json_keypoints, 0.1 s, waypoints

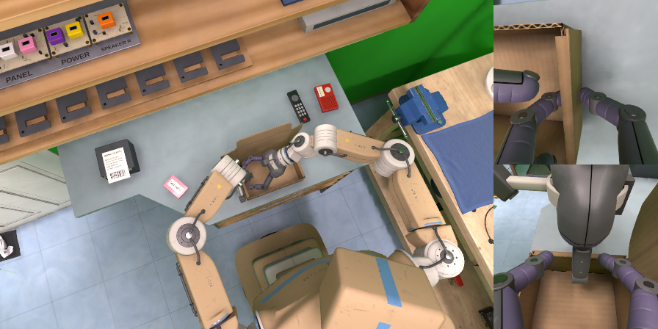R 453 73 973, 0 80 -60, 100 0 0, 51, tips 0 -34 146, 0 34 146. L 459 95 912, 0 -18 -98, 1 98 -18, 4, tips 0 11 145, 0 -10 145. Base. Camera 239 174 2087, 23 -10 -97, -37 -93 1
{"right": {"points": [453.4, -23.0, 1044.9, 417.5, 72.9, 973.0, 488.5, 73.0, 972.8], "thumb": [0.0, -34.1, 146.0], "index": [0.0, 33.5, 146.4]}, "left": {"points": [459.0, 115.8, 1029.9, 459.0, 106.6, 909.6, 458.7, 82.9, 913.9], "thumb": [0.0, 10.8, 144.9], "index": [0.0, -9.9, 145.4]}, "base": [0.0, 0.0, 0.000]}

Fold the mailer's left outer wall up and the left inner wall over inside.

{"right": {"points": [452.5, -12.1, 1039.6, 417.6, 86.1, 970.1, 488.7, 85.6, 970.2], "thumb": [0.0, -34.3, 146.0], "index": [0.0, 33.9, 146.5]}, "left": {"points": [459.7, 116.1, 1028.0, 459.2, 104.5, 908.1, 459.0, 84.6, 911.8], "thumb": [0.0, 0.1, 140.0], "index": [0.0, 6.1, 137.1]}, "base": [0.0, -0.7, 0.000]}
